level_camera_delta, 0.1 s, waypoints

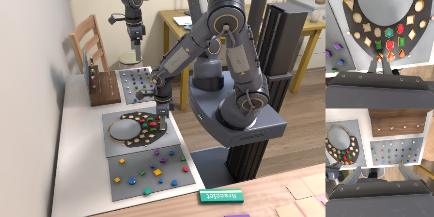R -117 463 1013, 0 100 0, -26 0 97, 110. L 1 659 760, 0 100 -1, 0 1 100, 14. Camera 1497, 0 61 79, 100 0 0

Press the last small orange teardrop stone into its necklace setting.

R500500500 L501509503501502500486
